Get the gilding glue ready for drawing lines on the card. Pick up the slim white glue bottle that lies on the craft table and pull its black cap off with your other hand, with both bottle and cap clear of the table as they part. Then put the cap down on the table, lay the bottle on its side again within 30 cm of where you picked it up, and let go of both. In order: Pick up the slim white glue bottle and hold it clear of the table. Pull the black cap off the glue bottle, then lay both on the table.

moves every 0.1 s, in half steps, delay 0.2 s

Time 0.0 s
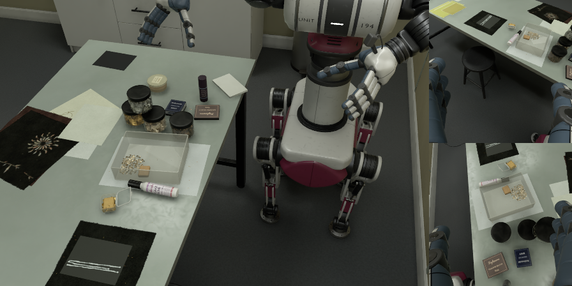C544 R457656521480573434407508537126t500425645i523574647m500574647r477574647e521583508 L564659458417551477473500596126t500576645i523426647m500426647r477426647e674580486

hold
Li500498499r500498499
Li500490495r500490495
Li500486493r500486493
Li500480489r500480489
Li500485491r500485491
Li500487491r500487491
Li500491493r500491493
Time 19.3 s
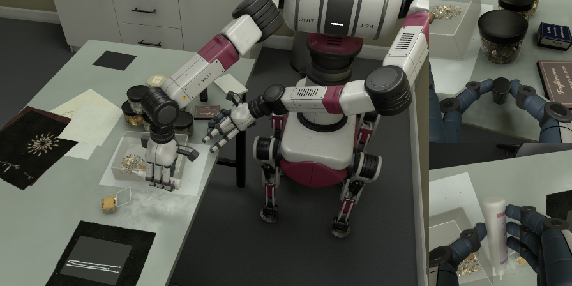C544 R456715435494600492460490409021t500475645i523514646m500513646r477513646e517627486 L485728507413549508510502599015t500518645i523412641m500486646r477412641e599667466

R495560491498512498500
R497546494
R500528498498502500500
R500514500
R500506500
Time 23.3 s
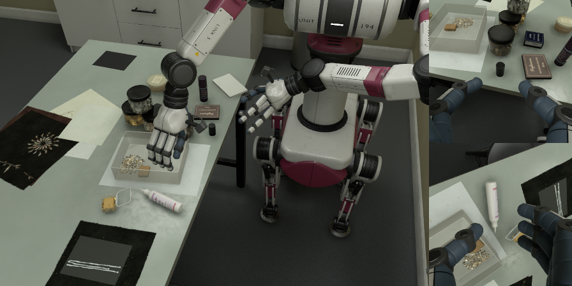C544 R461693442482593468454463419044t500469645i523529647m500530646r477529646e521592500 L512704504413549508510502599045t500532645i523398629m500469647r477398629e621648453

R500500498500500500500
hold
R500500500
R500502500
hold
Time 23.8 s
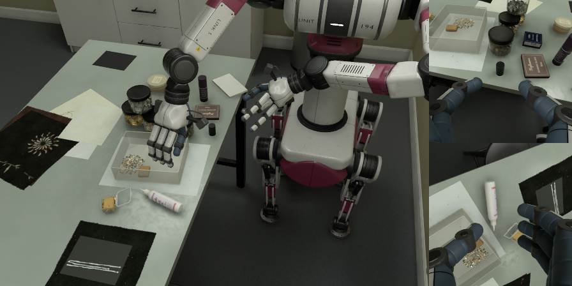C544 R461693442481593468454463419044t500469645i523529647m500530646r477529646e521592501 L513703504413549508510502599045t500532645i523398629m500469647r477398629e622647453

hold
hold
hold
hold
hold
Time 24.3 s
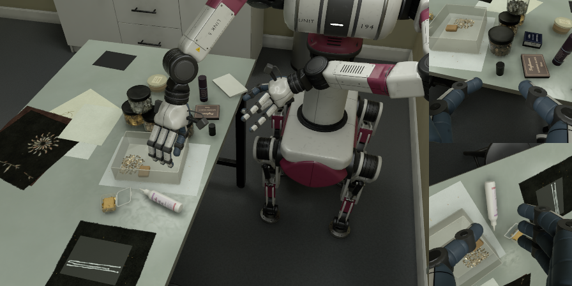C544 R461693442481593468454463419044t500469645i523529647m500530646r477529646e521592501 L513703504413549508510502599045t500532645i523398629m500469647r477398629e622647453

hold
hold
hold
hold
hold
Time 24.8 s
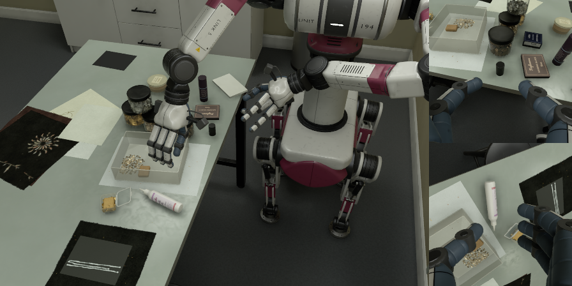C544 R461693442481593468454463419044t500469645i523529647m500530646r477529646e521592500 L513703504413549508510502599045t500532645i523398629m500469647r477398629e622647453

hold
hold
hold
hold
hold
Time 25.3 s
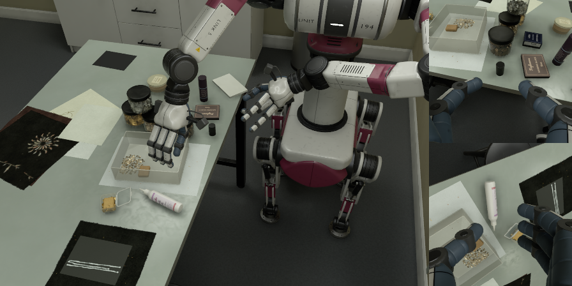C544 R461693442481593468454463419044t500469645i523529647m500530646r477529646e521592500 L513703504413549508510502599045t500532645i523398629m500469647r477398629e622647453

done
